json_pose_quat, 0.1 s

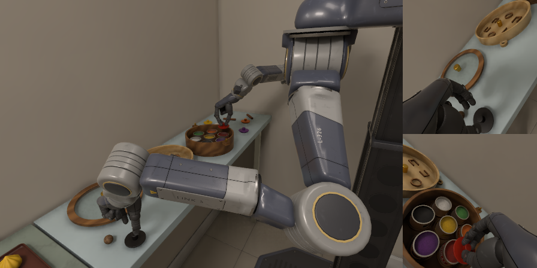R 447 -114 98, 0 0 -100, 100 10 0, 5, tips 14 37 124, 23 56 126, 6 58 125, -10 43 56, -22 42 50. L 397 482 56, 0 0 -100, -93 37 0, 32, tips 15 -23 125, 23 -70 126, 7 -70 125, -10 -40 66, -21 -39 59. Base. Camera 30 731 448, 50 -78 -39, -85 -52 -5
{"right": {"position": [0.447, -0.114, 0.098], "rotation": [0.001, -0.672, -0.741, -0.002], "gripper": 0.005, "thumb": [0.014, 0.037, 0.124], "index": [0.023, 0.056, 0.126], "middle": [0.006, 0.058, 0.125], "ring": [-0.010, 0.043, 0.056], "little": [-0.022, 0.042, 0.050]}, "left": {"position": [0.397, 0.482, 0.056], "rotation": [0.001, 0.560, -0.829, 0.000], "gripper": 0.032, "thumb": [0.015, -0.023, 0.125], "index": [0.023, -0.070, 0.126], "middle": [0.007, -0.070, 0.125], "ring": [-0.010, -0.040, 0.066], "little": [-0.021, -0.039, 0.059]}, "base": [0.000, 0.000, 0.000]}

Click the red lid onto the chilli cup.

{"right": {"position": [0.449, -0.108, 0.076], "rotation": [0.001, -0.678, -0.735, -0.001], "gripper": 0.000, "thumb": [0.017, 0.057, 0.116], "index": [0.021, 0.044, 0.121], "middle": [0.005, 0.049, 0.121], "ring": [-0.010, 0.043, 0.055]}, "left": {"middle": [0.007, -0.071, 0.125]}}
